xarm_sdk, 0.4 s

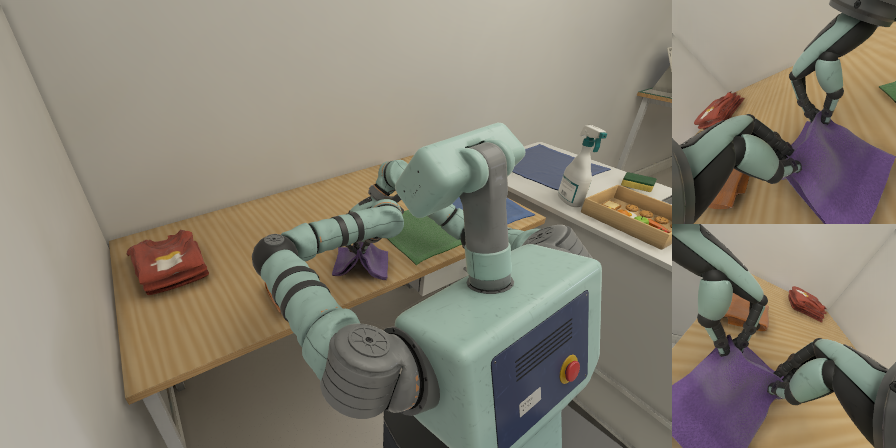R 607 -122 862, -21 17 -96, 56 83 2, 4, tips 15 31 105, 19 47 106, 3 49 104. L 547 -73 863, 14 -23 -96, -88 -47 -2, 3, tips 15 -28 105, 18 -44 106, 5 -44 104. Base. Camera -162 439 1523, 71 -44 -55, -55 -83 -4
right.set_servo_cartesian([607.2, -121.5, 862.1, 178.5, -15.5, 146.4])
right.set_gripper_position(46)
right.move_thumb(14.8, 31.3, 104.6)
right.move_index(18.6, 47.2, 106.3)
right.move_middle(3.4, 49.4, 103.8)
left.set_servo_cartesian([547.0, -73.2, 862.7, -178.8, -15.4, -62.1])
left.set_gripper_position(32)
left.move_thumb(15.0, -28.5, 104.7)
left.move_index(18.5, -43.9, 106.0)
left.move_middle(4.8, -44.2, 104.0)
base.move(0.0, 0.0, 0.0)

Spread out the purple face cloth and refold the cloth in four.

right.set_servo_cartesian([581.4, -110.4, 901.3, 181.7, -16.4, 136.6])
right.set_gripper_position(0)
right.move_thumb(17.7, 64.9, 85.6)
right.move_index(15.6, 20.1, 93.3)
right.move_middle(3.8, 42.1, 100.5)
left.set_servo_cartesian([531.2, -52.9, 901.5, -182.1, -16.3, -70.4])
left.set_gripper_position(0)
left.move_thumb(17.8, -63.6, 85.4)
left.move_index(14.8, -19.4, 91.8)
left.move_middle(4.3, -34.5, 98.9)
